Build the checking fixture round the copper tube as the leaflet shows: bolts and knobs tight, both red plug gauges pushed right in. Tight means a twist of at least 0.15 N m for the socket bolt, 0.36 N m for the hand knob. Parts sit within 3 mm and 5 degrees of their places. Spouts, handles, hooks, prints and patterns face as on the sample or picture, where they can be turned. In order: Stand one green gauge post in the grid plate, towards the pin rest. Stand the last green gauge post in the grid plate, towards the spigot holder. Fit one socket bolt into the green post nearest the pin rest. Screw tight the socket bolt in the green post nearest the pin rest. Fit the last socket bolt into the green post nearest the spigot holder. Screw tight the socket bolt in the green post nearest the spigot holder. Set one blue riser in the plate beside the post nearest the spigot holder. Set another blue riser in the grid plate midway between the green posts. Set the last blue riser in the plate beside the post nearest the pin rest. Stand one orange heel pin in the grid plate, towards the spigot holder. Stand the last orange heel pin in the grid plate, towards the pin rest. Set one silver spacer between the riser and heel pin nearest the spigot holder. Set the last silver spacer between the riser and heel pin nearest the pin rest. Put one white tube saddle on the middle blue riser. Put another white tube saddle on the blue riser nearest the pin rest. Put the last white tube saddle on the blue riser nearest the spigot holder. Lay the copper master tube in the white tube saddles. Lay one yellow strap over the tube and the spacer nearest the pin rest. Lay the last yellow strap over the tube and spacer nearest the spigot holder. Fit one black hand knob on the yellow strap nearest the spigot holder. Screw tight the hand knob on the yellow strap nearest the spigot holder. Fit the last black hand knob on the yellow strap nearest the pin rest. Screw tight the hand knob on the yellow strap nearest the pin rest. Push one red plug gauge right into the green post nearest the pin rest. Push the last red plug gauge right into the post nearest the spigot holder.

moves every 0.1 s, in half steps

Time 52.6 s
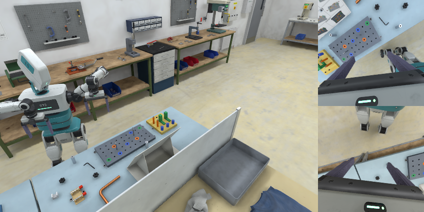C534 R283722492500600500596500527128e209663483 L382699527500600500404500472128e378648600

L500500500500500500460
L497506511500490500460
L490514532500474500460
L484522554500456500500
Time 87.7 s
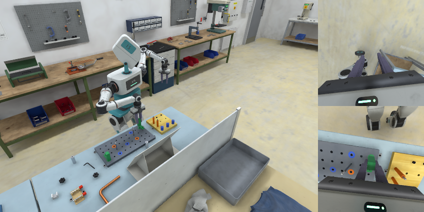C534 R449763576500600500576500565026e387691533 L512743735500600500591500458050e453662780

R501518498498502501500
R501520498
R500520500
R498520501
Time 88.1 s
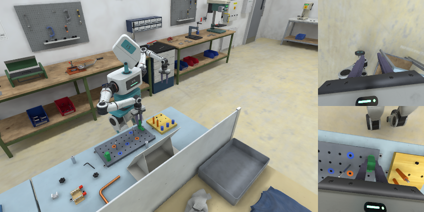C534 R449768576499600499577501564026e388693533 L512743735500600500591500458050e453662780

R498520501
R500512500
R499504498500500500500
hold
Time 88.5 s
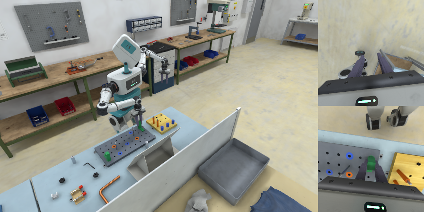C534 R449770576500600500577500564026e388694533 L512743735500600500591500458050e453662780

hold
R500500500500500500500
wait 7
R500498500500500500514
R500500500
hold
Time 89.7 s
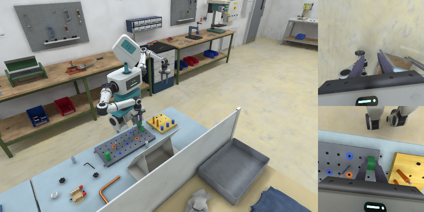C534 R449770576500600500577500564029e388695533 L512743735500600500591500458050e453662780

hold
hold
hold
R500480500
R502458501498502501500
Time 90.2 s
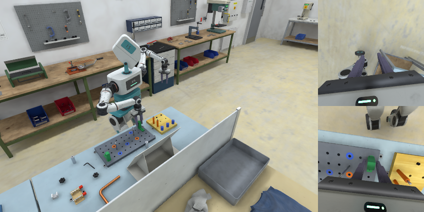C534 R449768576500600500577500564040e387694533 L512743735500600500591500458050e453662780

R517440514498514501500
R534434532500528500497
R557456552500548500500
R574484570500564500500e606480528
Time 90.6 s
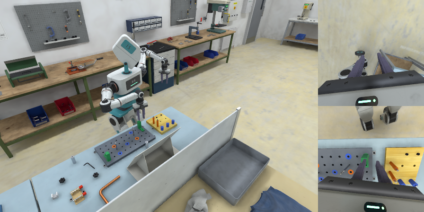C534 R456756582500600499589501546037e398689535 L512743735500600500591500458050e453662780

R582502576502570499500e612484541
R582508576501572498500e606494549
R582514576501572498500
R582520576501572498500
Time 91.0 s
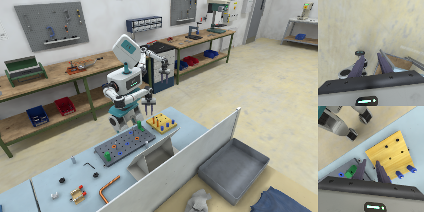C534 R474757599499600499600501494037e422687545 L512743735500600500591500458050e453662780

R577534572499568498500
R568546562499558498500
R547554541501540496500
R524550520501522496500
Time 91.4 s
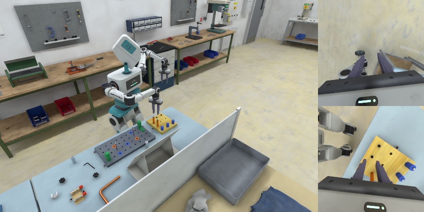C534 R487765612499600499590501456037e438691558 L512743735500600500591500458050e453662780

R510532505
hold
R500502500
hold
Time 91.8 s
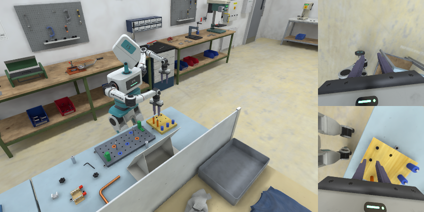C534 R489770613500600500587500450037e439693559 L512743735500600500591500458050e453662780

hold
hold
R500520500
R498540501
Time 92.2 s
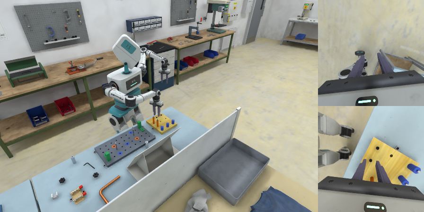C534 R489773613500600500587500450037e439694559 L512743735500600500591500458050e453662780

R498542501
R500532500500500500463
R500518500
R500506500
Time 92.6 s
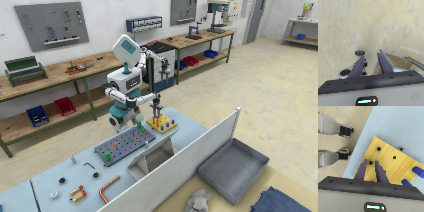C534 R489779613500600500587500450020e439698559 L512743735500600500591500458050e453662780

hold
hold
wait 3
R500476500
R498448499
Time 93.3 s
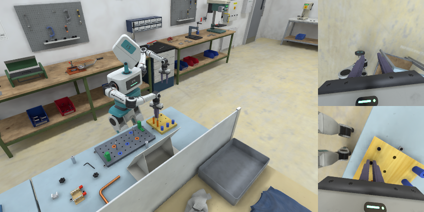C534 R489777613500600500587500450012e439697559 L512743735500600500591500458050e453662780

R490420488
R478404475501498502500
R459408451501494502500
R443426433501492502500
